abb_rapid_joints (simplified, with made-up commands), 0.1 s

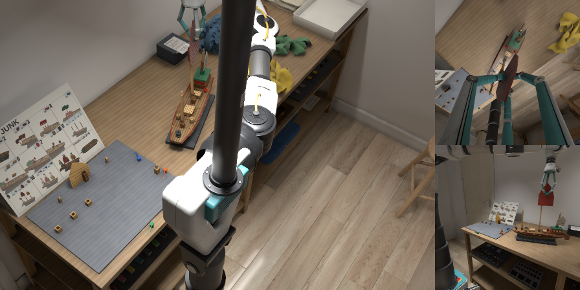R joints 91 64 -75 42 -103 104 -43, 545 -642 390, -5 0 -100, -93 -36 5, 0, tips 0 -8 199, 5 3 199, -4 3 199. Torso joints 522. Base. Camera -368 540 1524, 36 -54 -76, -80 -59 5
MoveAbsJ [91.5,63.5,-75.1,42.4,-103.3,103.7,-43.5], v10, fine, tool0;
g_MoveTo 0.0;
Set_thumb [0.0,-7.7,199.5];
Set_index [5.0,3.0,199.0];
Set_middle [-3.7,2.5,199.2];
Set_torso [522.1];
Set_base [0.0,0.0,0.0];

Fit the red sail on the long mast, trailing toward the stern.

MoveAbsJ [90.2,63.7,-75.0,42.5,-102.8,102.6,-43.4], v60, fine, tool0;
g_MoveTo 4.6;
Set_thumb [0.0,4.2,195.4];
Set_index [-7.5,-4.3,193.3];
Set_middle [9.4,-10.1,192.2];
